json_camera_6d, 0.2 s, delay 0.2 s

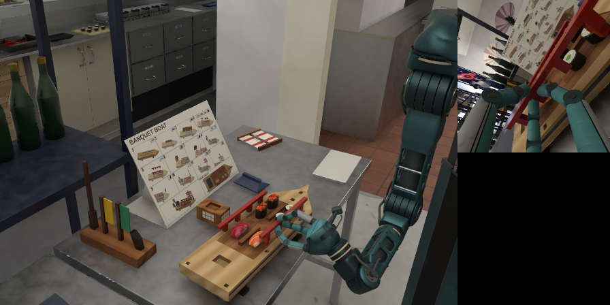R 144 192 1158, -78 -22 58, 3 92 39, 13, tips 0 -15 152, 13 7 153, -13 8 152. Base. Camera 831, 2 -89 -46
{"arm": {"position": [0.144, 0.192, 1.158], "rotation": [0.619, -0.329, 0.713, 0.033, 0.918, 0.395], "gripper": 0.013, "thumb": [0.000, -0.015, 0.152], "index": [0.013, 0.007, 0.153], "middle": [-0.013, 0.008, 0.152]}, "base": [0.000, 0.000, 0.000]}

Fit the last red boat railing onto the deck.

{"arm": {"position": [0.145, 0.202, 1.163], "rotation": [0.608, -0.355, 0.710, 0.047, 0.909, 0.415], "gripper": 0.000, "thumb": [0.000, -0.004, 0.147], "index": [0.001, -0.004, 0.145], "middle": [-0.002, -0.002, 0.145]}, "base": [0.000, 0.000, 0.001]}
